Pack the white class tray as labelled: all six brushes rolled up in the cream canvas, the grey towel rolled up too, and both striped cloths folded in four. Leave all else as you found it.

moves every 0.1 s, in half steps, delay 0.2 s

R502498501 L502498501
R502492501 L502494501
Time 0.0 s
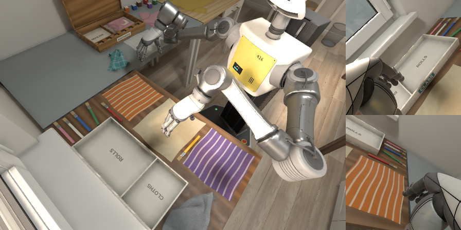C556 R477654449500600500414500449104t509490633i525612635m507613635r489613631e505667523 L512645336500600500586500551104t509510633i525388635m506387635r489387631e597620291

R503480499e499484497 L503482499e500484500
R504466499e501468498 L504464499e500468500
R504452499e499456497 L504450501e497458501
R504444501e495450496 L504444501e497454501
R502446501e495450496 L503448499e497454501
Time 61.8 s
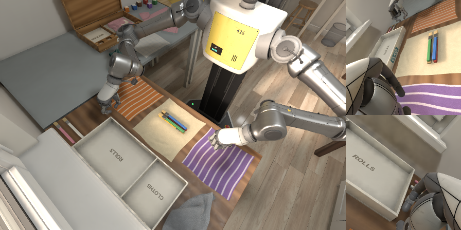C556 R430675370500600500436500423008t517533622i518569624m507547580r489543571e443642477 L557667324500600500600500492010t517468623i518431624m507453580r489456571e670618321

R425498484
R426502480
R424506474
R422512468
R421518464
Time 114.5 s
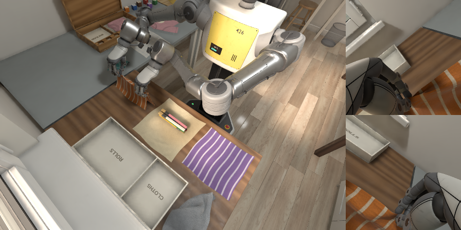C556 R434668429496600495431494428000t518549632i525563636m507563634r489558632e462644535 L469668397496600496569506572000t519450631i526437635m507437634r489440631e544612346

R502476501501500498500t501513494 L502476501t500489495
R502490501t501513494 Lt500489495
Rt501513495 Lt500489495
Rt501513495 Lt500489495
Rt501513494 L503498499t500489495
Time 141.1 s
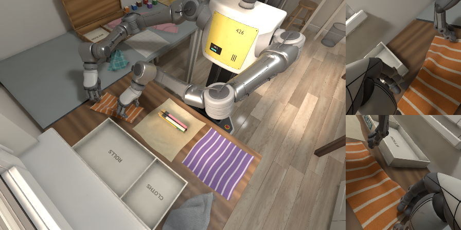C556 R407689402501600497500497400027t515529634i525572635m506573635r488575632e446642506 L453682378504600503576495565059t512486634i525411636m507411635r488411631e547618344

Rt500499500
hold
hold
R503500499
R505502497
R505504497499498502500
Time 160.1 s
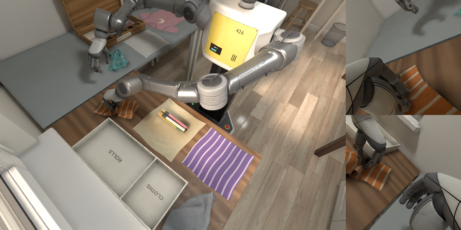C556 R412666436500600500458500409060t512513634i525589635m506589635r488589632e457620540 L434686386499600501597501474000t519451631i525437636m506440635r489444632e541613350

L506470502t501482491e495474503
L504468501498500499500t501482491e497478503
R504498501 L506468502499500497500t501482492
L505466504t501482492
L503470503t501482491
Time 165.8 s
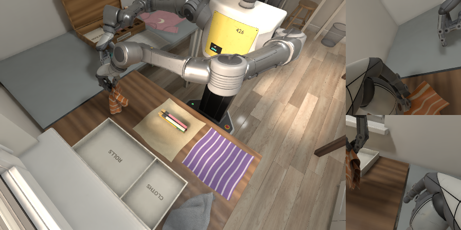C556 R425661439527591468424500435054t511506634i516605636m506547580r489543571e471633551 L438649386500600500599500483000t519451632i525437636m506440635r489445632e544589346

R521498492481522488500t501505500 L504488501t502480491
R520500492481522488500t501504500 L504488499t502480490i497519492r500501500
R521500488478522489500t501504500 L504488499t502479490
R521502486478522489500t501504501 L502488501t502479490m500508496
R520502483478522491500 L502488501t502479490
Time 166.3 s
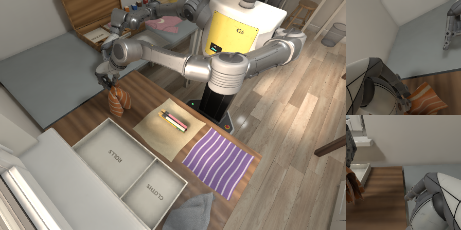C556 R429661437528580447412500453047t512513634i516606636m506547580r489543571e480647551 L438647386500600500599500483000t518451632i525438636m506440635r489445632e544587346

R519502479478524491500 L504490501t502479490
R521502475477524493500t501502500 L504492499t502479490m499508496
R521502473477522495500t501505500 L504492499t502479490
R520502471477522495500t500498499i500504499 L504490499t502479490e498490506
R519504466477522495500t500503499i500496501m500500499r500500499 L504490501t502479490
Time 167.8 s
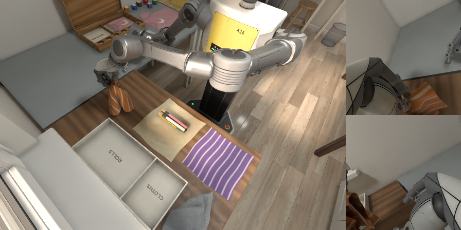C556 R436661425513554417401500485027t515526634i517593635m506547581r489543572e498678536 L438644386500600500599500483000t518451632i525438636m506441635r489446632e544585346

Rt500501500i500489500e489482513 Lt502479490
Ri499489500 Lt502479490
Rt500503500i500497500m500500499r500500499 Lt502479490
Rt501512498i501490498m500500497r500500497 Lt502479490
Rt502521495i503483495m500500496r500500497 Lt502479490
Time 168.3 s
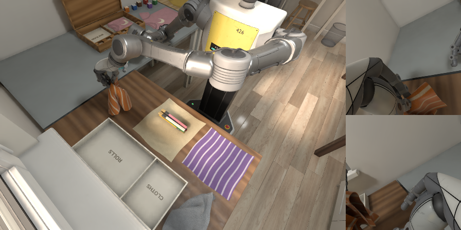C556 R436661425513554417401500484019t515526634i516576635m507547581r489543572e496675539 L438643386500600500599500483000t518451632i525438636m506441635r489446632e545584346

Rt501514496i501487497r500500497 Lt502479490
Rt498490502i498506502m500500499r500500499 Lt502479490
Rm500500502r500500503 Lt502479490
Lt502479490
Rm500500502 Lt502479490
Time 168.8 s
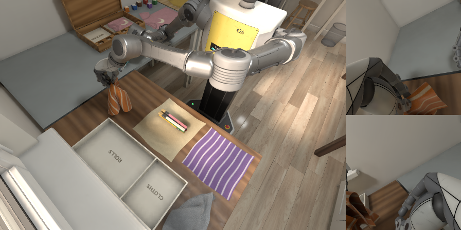C556 R436661425513554417401500484005t516536633i517568634m507547577r489543568e496675539 L438643386500600500599500483000t518451632i525438636m506441635r489446632e545584346

Ri500501500m500500502 Lt502479490
Lt502479490
Lt502479490
Lt502479490
Lt502479490
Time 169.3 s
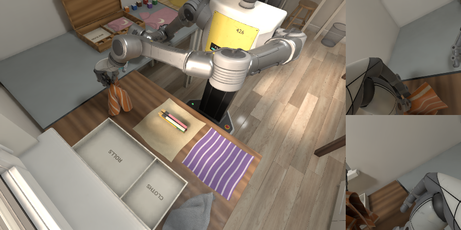C556 R436661425513554417401500484016t515528634i516574635m507546580r489544571e496675539 L438643386500600500599500483000t518451632i525438636m506441635r489446632e545584346

Lt502479490
Lt502479490
Lt502479490
Lt502479490
Lt502479490
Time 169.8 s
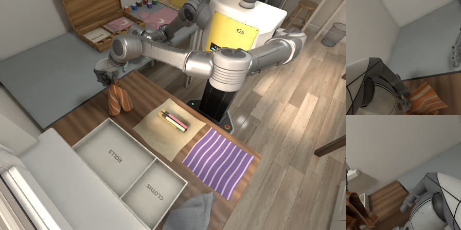C556 R436661425513554417401500484016t515528634i516574635m507546580r489544571e496675539 L438643386500600500599500483000t518451632i525438636m506441635r489446632e545584346

Lt502479490
Lt502479490
Lt502479490
Lt502479490
Lt502479490
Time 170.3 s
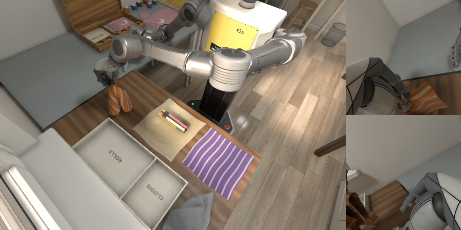C556 R436661425513554417401500484016t515528634i516574635m507546580r489544571e496675539 L438643386500600500599500483000t518451632i525438636m506441635r489446632e545584346

Lt502479490
Lt502479490
Lt502479490
Lt502479490
Lt502479490
Lt502479490
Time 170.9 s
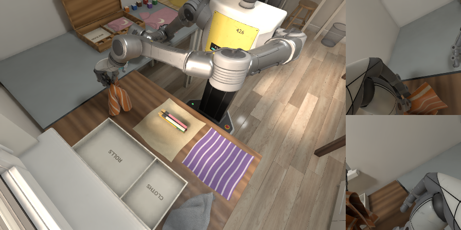C556 R436661425513554417401500484016t515528634i516574635m507546580r489544571e496675539 L438643386500600500599500483000t518451632i525438636m506441635r489446632e545584346

Lt502479490
Lt502479490
Lt502479490
Lt502479490
R502496501502498501500t500501500i500499500 Lt502479490
R496492507512490502500t500505499i500497499m500501499r500500499 L504498501t502479490
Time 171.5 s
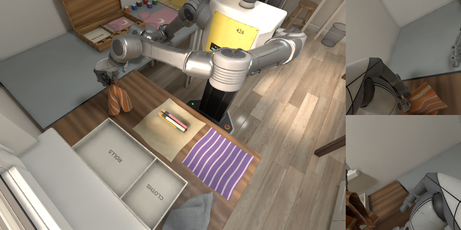C556 R436661425513554417401500484016t515528634i516574635m507546580r489544571e496675539 L438643386500600500599500483000t518451632i525438636m506441635r489446632e545584346

R488488511522482505500t500506499i500495499 Lt502479490
R485486514523480505500t500503500i500497500 L503498503t502479490
R487486513523480507500t499497500i500502500m500500501 L505498504t502479490
R487488513525480508500t499494501i500505501r500500501 Lt502479490
R486490510525480508500i499504501 L508498502t502479490
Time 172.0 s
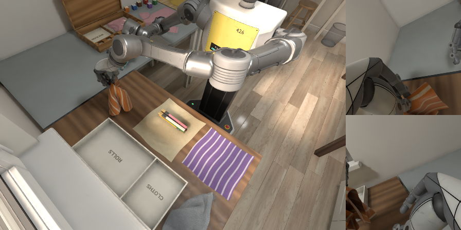C556 R433660428521566428404500472010t516532634i517570635m507547579r489544570e483658547 L438644386500600500599500483000t518451632i525438636m506441635r489446632e545584346

R486492510522480509500t499496500i499504500 L507498504t502479490
R486492510522480511500t500498500i500501500 L506498506t502479490
R488492511522480511500t500497500i500503500 L508498507t502479490
R488492511522480511500i500502500 L510498507t502479490
R489494509521480513500t500498500i500503500 L508498507t502479490
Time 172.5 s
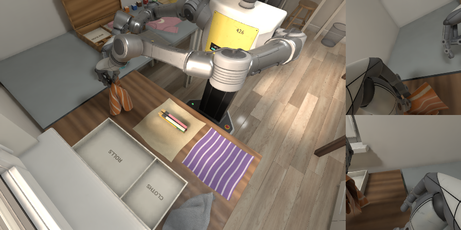C556 R429659432526582449411500454020t514526634i516576635m507547580r489544571e472638550 L439643387500600500599500483000t518451632i525438636m506441635r489446632e545584346

R489494509520480515500i500501500 L510498507t502479490
R487496506520482515500t500498500i500502500 L513498513t502479490
R487498506518482514500 L515498518t502479490
R486498506518482514500t500497500i500502500 L522498524t502479490
R486500504518482516500t500498500 L526498531t502479490
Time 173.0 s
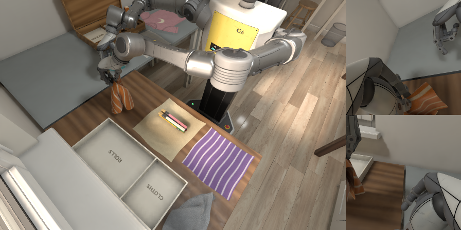C556 R425659435523593471421500439024t514523634i516579635m507547580r489544571e465623548 L441644390500600500599500483000t518451632i525438636m506441635r489446632e545584345

R485502501518482516500t500498500i500502500 L532498538t502479490
R484504499516482516500 L536498543t502479490e502492501
R482504496515482518500t500498500i500502500 L539498548t502479490e499492504
R482506498515482519500 L540500553t502479490e495490509
R482506498513482519500t500498500i500502500 L541500555t502479490e496494507
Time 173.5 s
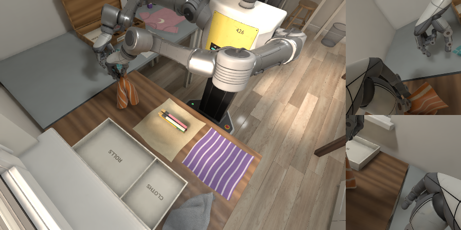C556 R420660436512599489433500426028t514520634i516582635m507547580r489544571e459614544 L448643400500600500599500483000t518451632i525438636m506441635r489446632e547582344

R484506497512484516500 L540498551t502479490
R492502498 L526498531t502479490
R500498500501498503500 Lt502479490
Lt502479490
Lt502479490
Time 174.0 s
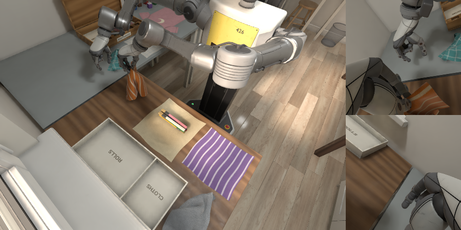C556 R415662435500600500443500418031t513518634i516584635m507547580r489544571e457611541 L456644411500600500599500483000t518451632i525438636m506441635r489446632e546581345

Lt502479490
Lt502479490
L501508498t502479490
L497518495t502479490
L492526491t502479490
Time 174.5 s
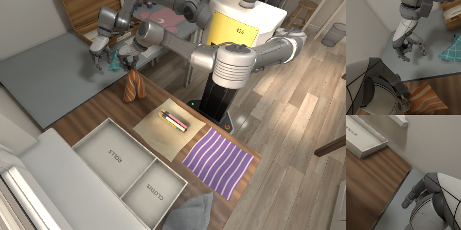C556 R415662435500600500443500418031t513518634i516584635m507547580r489544571e457611541 L456644411500600500599500483000t518451632i525438636m506441635r489446632e546581345

L491526489t502479490
L491526489t502479490
L489526488t502479490
L489528488t502479490
L488528486t502479490
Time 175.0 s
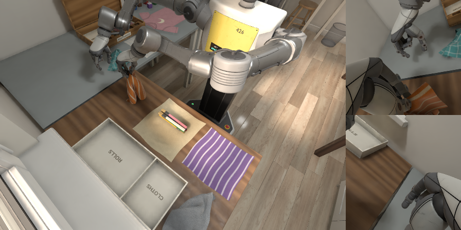C556 R415662435500600500443500418031t513518634i516584635m507547580r489544571e457611541 L453651408500600500599500483000t518451632i525438636m506441635r489446632e545587345

L484530484t502479490
L483532482t502479490
L479532481t502479490e490520511
L476532477t502479490
L474532475t502479490
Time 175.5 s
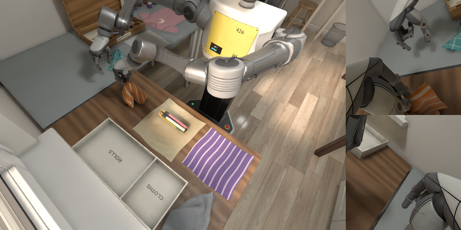C556 R415662435500600500443500418031t513518634i516584635m507547580r489544571e457611541 L448660404500600500599500483000t518451632i525438636m506441635r489446632e543593347

L475534473t502479490
L473534474t502479490
L473532474t502479490
L473530474t502479490
L474528475t502479490
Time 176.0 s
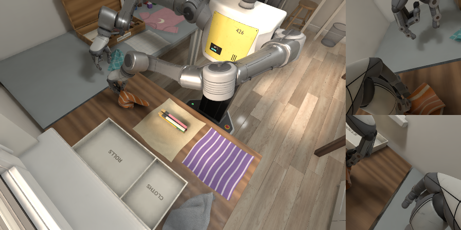C556 R415662435500600500443500418031t513518634i516584635m507547580r489544571e457611541 L440670397501600500599499483000t518451632i525438636m506441635r489446632e541600350

L476526477t502479490
L476524476t502479490
L476522476t502479490e485520527
L478522478t502479490e484516531
L478520478t502479490e483522532
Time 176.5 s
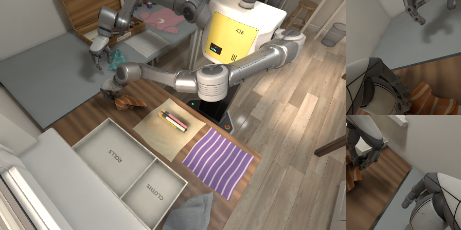C556 R415662435500600500443500418031t513518634i516584635m507547580r489544571e457611541 L432678390501600501599499483000t518451632i525438636m506441635r489446632e537606355

L478518478t502479490
L478520478t502479490
L476518477t502479490
L478516478t502479490
L481514481t502479490
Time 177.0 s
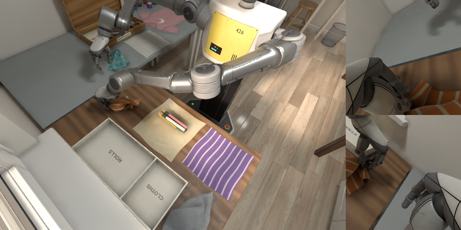C556 R415662435500600500443500418031t513518634i516584635m507547580r489544571e457611541 L425684384500600501599500483000t518451632i525438636m506441635r489446632e534613364

L489508488t502479490
Lt502479490
Lt502479490
Lt502479490
Lt502479490
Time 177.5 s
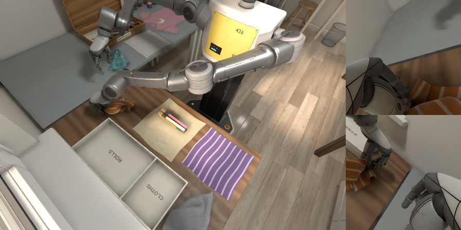C556 R415662436500600500443500418031t513518634i516584635m507547580r489544571e457611541 L420687380500600501599500483000t518451632i524438636m506441635r489446632e531617371

Lt502479490
Lt502479490
L508496502t502479490
Lt502479490
Lt502479490
Lt502479490
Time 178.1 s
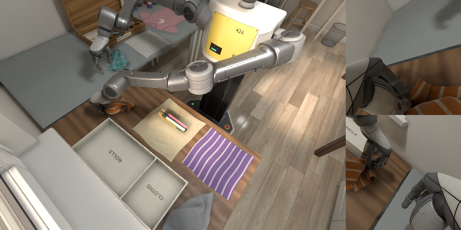C556 R415662435500600500443500418031t513518634i516584635m507547580r489544571e457611541 L420687380500600500599500483000t518451632i525438636m506441635r489446632e531616370

Lt502479490
Lt502481491i498518492
Lt500491497i499512496m500504498r500497500
Lt499504501i499504498m501499499r500493500
Lt498510502i499500499m501497500r500492500
Lt498511502i499500499
Lt498509502
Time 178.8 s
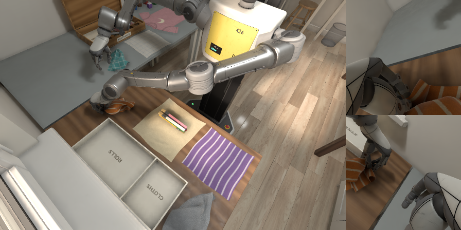C556 R415662435500600500443500418031t513518634i516584635m507547580r489544571e457611541 L420687380500600500599500483000t518455633i525439635m507440635r489440632e531616370

Li500497500m500497500r500497500
Lt500502500i500496500m500497500r500497500
Li500497500
hold
L506494500t500502500i500498500m500498500r500498500
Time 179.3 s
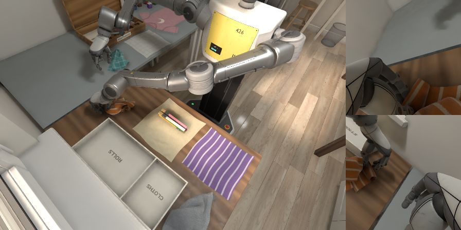C556 R415662435500600500443500418031t513518634i516584635m507547580r489544571e457611541 L420687380500600500599500483012t516464634i525435635m507435635r489435632e531616370

Lt500503500i500497500m500497500r500497500
hold
hold
L506494502t500503500i500498500m500497500r500497500
L508488502500498500500
L510478503500496500500t500503500i500497500
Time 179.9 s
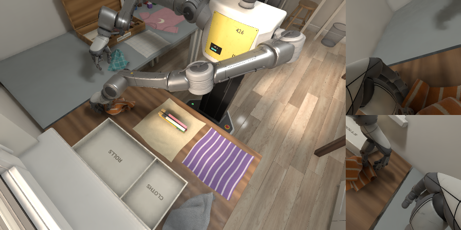C556 R415662435500600500443500418031t513518634i516584635m507547580r489544571e457611541 L420687380500600500599500483019t516467634i525432635m507432635r489431632e532616370

L513470504500492500500t500503500i500497500m500498500r500498500
L516462503500490500500i500497500m500497500r500497500
L517456506500490500500t500503500i500497500m500497500r500497500e505462478
L515460505500492500500
L510478503
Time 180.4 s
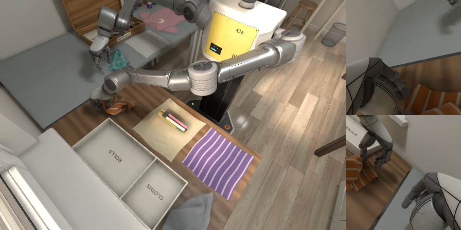C556 R415662435500600500443500418031t513518634i516584635m507547580r489544571e457611541 L423679381500600500600500490028t515471634i525427635m507427635r489427632e533608363

hold
hold
hold
hold
hold
Lt499503501i499495502m499503498r500500499
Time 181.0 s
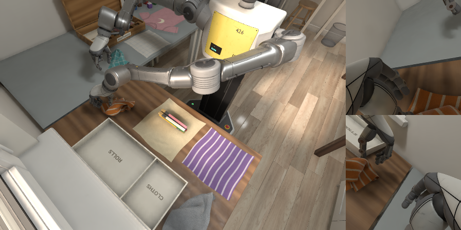C556 R415662435500600500443500418031t513518634i516584635m507547580r489544571e457611541 L423676382500600500600500492030t515472634i525426635m507427635r489426632e534606362

Lt498514502i498483503m499516487r500510495
Lt496524501i495475501m499523469r500528474
Lt496528499i495471498m500519458r500529457
Lt497523497i494480496m501509467r501516452
Lt498514497i496489497m501503479r501504471
Lr500499486
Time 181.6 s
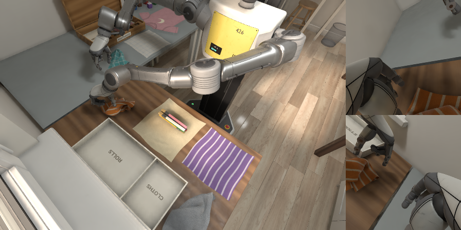C556 R415662435500600500443500418031t513518634i516584635m507547580r489544571e457611541 L423676382500600500600500492066t510503635i519391636m506452591r489458586e534606362

Lm500500495r500499495
L506498502499498502500t501497501i499500500m500500498r500499497
L517496506499486502500t501495501i500501500
L532496510500474500500t500490502i500507502m500500498r500500498
L539498515500470500500t500498500i500501500m500500499r500500499
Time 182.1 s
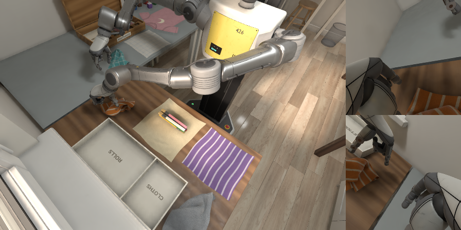C556 R415662435500600500443500418031t513518634i516584635m507547580r489544571e457611541 L424676382500600500600500496068t509507634i516391635m507453581r489456572e535605360

L539498517500468500500t501497500i500503500
L537500514500468500500i500503499m500500501r500500501e504488493
L536500514502470501500t501496500i500504499
L536498514502472501500t501494499i500504498
L534500513500472500500t501496500i500506499
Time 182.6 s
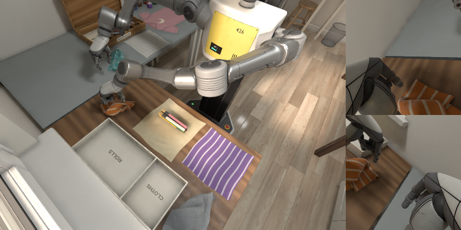C556 R415662435500600500443500418031t513518634i516584635m507547580r489544571e457611541 L434676386499600500597501525058t510500634i516400636m507453580r489456571e538601354

L530498512498474499500t501496500i500503500
L529500514500476500500t501495500i500505500
L527500513500476500500t501494500i500505500
L526500511500478500500
L524500510498480499500t501496500i500505500
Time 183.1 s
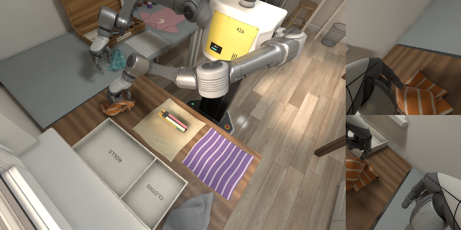C556 R415662435500600500443500418031t513518634i516584635m507547580r489544571e457611541 L441677389498600500588501548045t512492634i516408635m507453580r489456572e538602354

Re499504497 L520500509498482499500t501495500i500505500e491496514
L518500510500482500500t501497500i500505500
L518498508500484500500t501496500i500505500
L517500507500486500500i500505500
L513502506500488500500t501497500i500505500
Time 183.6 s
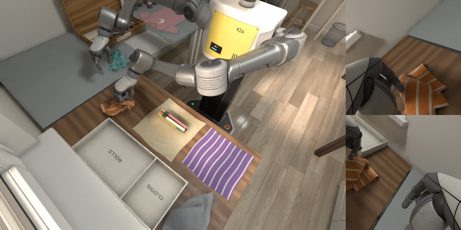C556 R415662436500600500443500418031t513518634i516584635m507547580r489544571e457611541 L446677391498600499578502563036t513486634i516415635m507453580r489456572e537601356

L510504507500488500500t501495500i500504500
L510504507498488499500t501497500i500504500
L510508507498490499500t501497500
L509514505500492500500t501497500i500503500
L509518505500492500500t501496500
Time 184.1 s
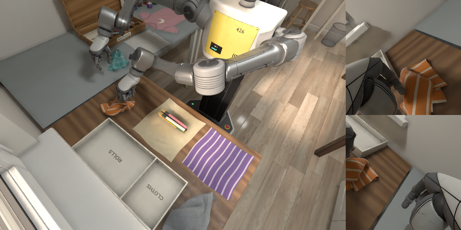C556 R415662435500600500443500418031t513518634i516584635m507547580r489544571e457611541 L449679393498600498570502571028t513481634i517421636m507453580r489456572e536603358

L507520504500492500500t501496500i500503500
L507522504500492500500t501496500e493516515
L508524502500494500500t500497500e494516513
L506526502500496500500t500498500i500504499e496516511
L504524501500496500500t501491499i501511498m500500498r500500498
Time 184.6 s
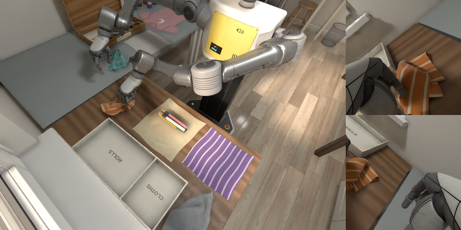C556 R415662435500600500443500418031t513518634i516584635m507547580r489544571e457612541 L450685394499600499565502576020t514475634i517424636m507453580r489456572e535607360

L504516501t500499500i499500500m501500500r500501500
Lt500497500i500502500m500500499r500500499
Lt500503501i499494501m500500501r500500501
Li499495501
hold
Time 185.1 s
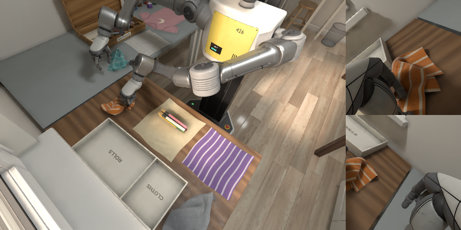C556 R415662435500600500443500418031t513518634i516584635m507547580r489544571e457611541 L450689394499600499564502577014t515471634i517429635m507453579r489457571e534609362

Li499496500
L502498501
L500500500i500499500
hold
Li500501500
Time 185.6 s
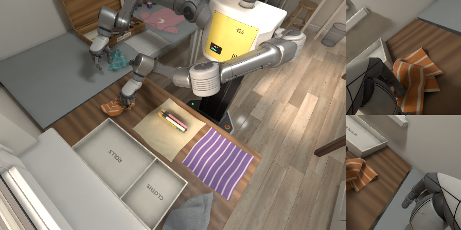C556 R415662435500600500443500418031t513518634i516584635m507547580r489544571e457611541 L450689394499600499564502577019t515473634i516423636m507453580r489457572e534610362

hold
Li500501500
L501498503497500503500i500502500
L502498507491500508500
L503498511488500511500
L502498513486500512500e494516517
L501500509489500509500e498524512
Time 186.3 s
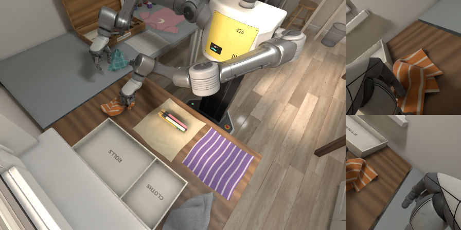C556 R415662435500600500443500418031t513518634i516584635m507547580r489544571e457611541 L450689395495600494564507577018t515473634i516425636m507453580r489457572e533610363

L503502505494500506500e499526508
L501502503496500505500
L501506503497500501500
L504508501
L504506501
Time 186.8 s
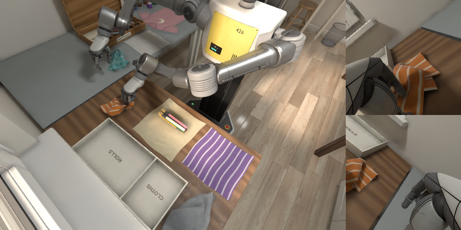C556 R415662435500600500443500418031t513518634i516584635m507547580r489544571e457611541 L449690397489598487563517576018t515473634i516425636m507453580r489457572e533615365

L504506499
L504506499500502500500
L508506501500504500500t500502500
L513506500500506500500
L518504502500508500500
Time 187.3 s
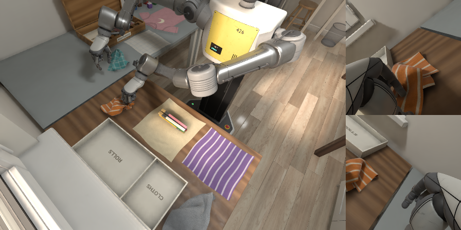C556 R415662436500600500443500418031t513518634i516584635m507547580r489544571e457612541 L449691397489599487564517575016t515471634i516425636m507453580r489457572e533615365

L522504503500510500500t499505501i500501499e513514479
L526504504500514500500t499506501e517524474
L530502505500516500500t499507502e521522469
L534504507500518500500t499508501i500501500
L535504507500520500500t499502501
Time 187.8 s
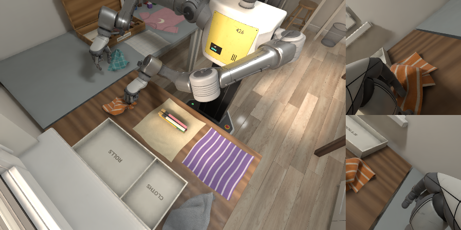C556 R415662435500600500443500418031t513518634i516584635m507547580r489544571e457611541 L454691398488599488571517568014t515470633i516426635m507453580r489457572e537618358

L539504508500522500500t500496499i501505499m500500498r500500498
L543504510500524500500t500494499i501507499m500500496r500500497
L546502508500526500500t500497500i501505500r500500497
L548500509500526500500t499501500i499501500m500500497r500500497e522488465
L539500508501522498500t499503501m500500497r500500497e517488474
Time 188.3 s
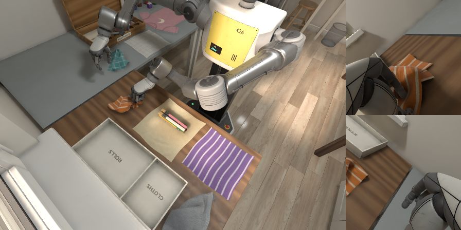C556 R415662435500600500443500418031t513518634i516584635m507547580r489544571e457611541 L463691400485598490583518553006t516464632i517431634m507453577r489456569e543616349

L522500505501512498500i499499500r500499498e508494488
Lt499503501m500500499
R502500501 Li500499501m500500502r500500501
Lt499504501r500500502
Li500499500m500500503
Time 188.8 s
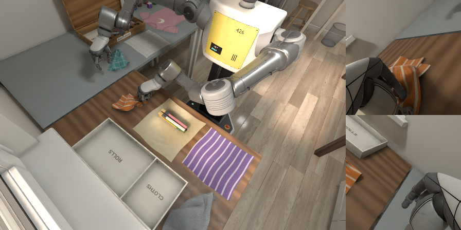C556 R415662435500600500443500418031t513518634i516584635m507547580r489544571e457612541 L469691402484598492589517542007t516464633i516430635m507453574r489456566e545615345

Lr500500502
R509500490499496502500t501502500i500498500 Lm500500502
R525512462494488504500t500505500i500496500
R539524437489482507500t500501500i500499500 Lr500500501
R546528431487480506500t501502500i500498500 Lm499500501
